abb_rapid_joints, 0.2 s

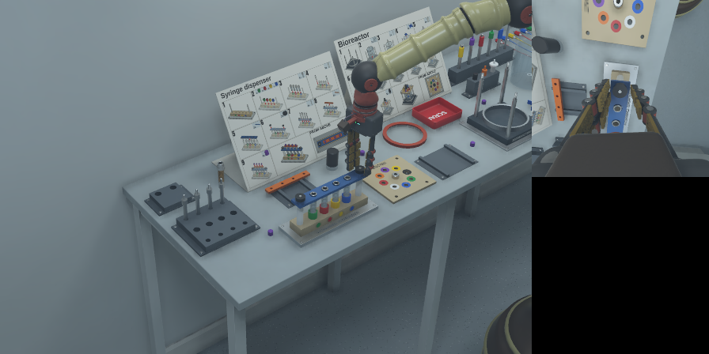R joints -64 42 19 58 -1 60 143, 367 676 139, 1 -1 -100, -98 -19 0, 38. Torso joints 271. Base. Camera -1010 1928 1460, 67 -45 -59, -57 -82 -1
MoveAbsJ [-63.7,42.2,19.3,57.8,-0.6,60.5,143.1], vmax, fine, tool0;
g_MoveTo 38.1;
Set_torso [271.4];
Set_base [0.0,0.0,0.0];

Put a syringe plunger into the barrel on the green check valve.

MoveAbsJ [-63.7,41.5,18.7,57.9,-0.6,61.7,143.0], vmax, fine, tool0;
Set_base [0.0,-0.1,0.0];
